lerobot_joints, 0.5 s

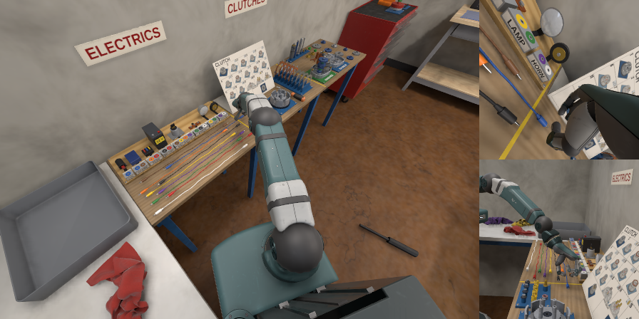R joints 9 73 48 13 -37, 849 -129 892, 18 -40 -90, 94 35 3, 8, tips 17 31 107, 18 63 108, 6 44 74. Torso joints 686. Base. Camera 10 151 1629, 56 -18 -81, -30 -95 0
{"j1.pos": 8.7, "j2.pos": 72.8, "j3.pos": 48.5, "j4.pos": 13.0, "j5.pos": -37.5, "grip.pos": 8, "thumb_x.pos": 17.5, "thumb_y.pos": 30.6, "thumb_z.pos": 106.8, "index_x.pos": 17.8, "index_y.pos": 63.3, "index_z.pos": 107.8, "middle_x.pos": 6.2, "middle_y.pos": 43.5, "middle_z.pos": 74.0, "t1.pos": 686.5, "forward.pos": 0.0, "left.pos": 0.0, "turn_left.pos": 0.0}

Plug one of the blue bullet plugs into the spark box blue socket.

{"j1.pos": 8.6, "j2.pos": 78.3, "j3.pos": 44.8, "j4.pos": 11.1, "j5.pos": -37.4, "grip.pos": 8, "thumb_x.pos": 17.5, "thumb_y.pos": 30.3, "thumb_z.pos": 106.9, "index_x.pos": 17.4, "index_y.pos": 63.1, "index_z.pos": 107.9, "middle_x.pos": 6.1, "middle_y.pos": 43.8, "middle_z.pos": 73.2, "t1.pos": 686.6, "forward.pos": -0.1, "left.pos": 0.0, "turn_left.pos": 0.0}
